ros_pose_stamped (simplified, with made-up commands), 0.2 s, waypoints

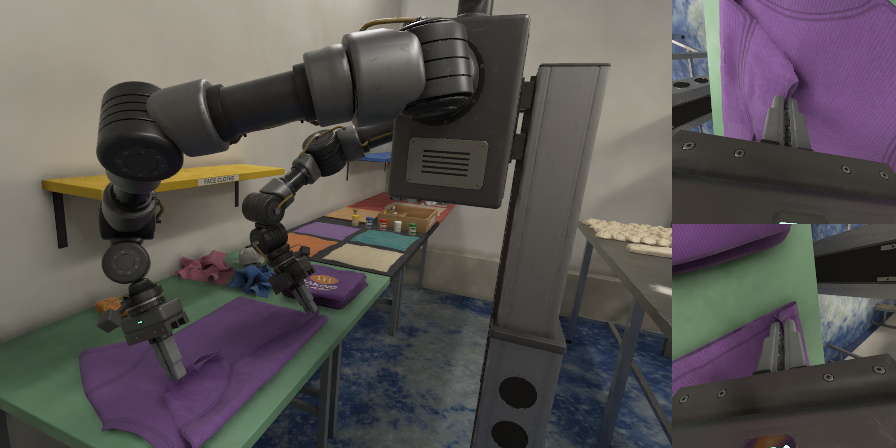R 357 -18 32, -61 -1 -80, -80 0 61, 4. L 438 344 42, -47 -2 -88, 88 0 -47, 4. Base. Camera -39 797 467, 38 -90 -23, -92 -40 6
right_pose: {position: {x: 0.3568, y: -0.0184, z: 0.0320}, orientation: {x: 0.670, y: -0.670, z: -0.221, w: 0.230}}
right_gripper: {position: 0.0038}
left_pose: {position: {x: 0.4380, y: 0.3435, z: 0.0417}, orientation: {x: -0.686, y: -0.687, z: 0.176, w: 0.166}}
left_gripper: {position: 0.0039}
base: {forward: 0.0000, left: 0.0000, turn_left: 0.000}

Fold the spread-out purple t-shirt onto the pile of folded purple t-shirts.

right_pose: {position: {x: 0.3610, y: -0.0186, z: 0.0285}, orientation: {x: 0.666, y: -0.664, z: -0.238, w: 0.243}}
right_gripper: {position: 0.0000}
left_pose: {position: {x: 0.4479, y: 0.3432, z: 0.0293}, orientation: {x: -0.683, y: -0.684, z: 0.187, w: 0.177}}
left_gripper: {position: 0.0000}
base: {forward: 0.0000, left: 0.0000, turn_left: 0.001}
